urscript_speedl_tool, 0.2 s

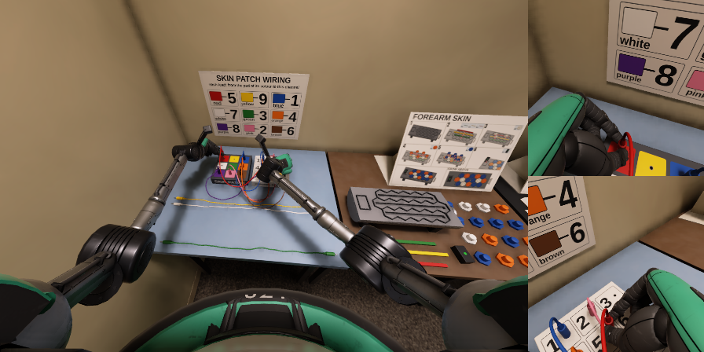R 47 540 523, -28 77 57, 90 1 43, 1, tips 14 34 125, 16 56 126, 6 44 65, -10 42 58, -22 41 52. L -193 538 589, 56 77 31, 51 -2 -86, 0, tips 14 -36 124, 16 -58 125, 7 -45 65, -10 -42 58, -21 -41 53. Base. Head 0 49. Camera 618, 0 77 64, 100 0 0

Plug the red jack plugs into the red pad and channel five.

speedl(in_tool([-0.007, 0.003, 0.017, 0.03, -0.03, 0.03]), a=5) # right
rq_move(254) # right
set_thumb([0.000, 0.000, 0.000]) # right
set_index([0.000, 0.000, 0.000]) # right
set_middle([0.000, 0.000, -0.007]) # right
set_ring([0.000, 0.005, -0.008]) # right
set_little([0.000, 0.005, -0.003]) # right
speedl(in_tool([-0.011, -0.003, 0.017, -0.06, -0.11, -0.08]), a=5) # left
rq_move(255) # left
set_thumb([0.000, 0.000, 0.000]) # left
set_index([0.000, 0.000, 0.000]) # left
set_middle([0.000, 0.000, -0.006]) # left
set_ring([0.000, -0.005, -0.008]) # left
set_little([-0.002, -0.006, -0.007]) # left
set_base([0.000, 0.000, 0.00])
set_head([0.00, 0.00])
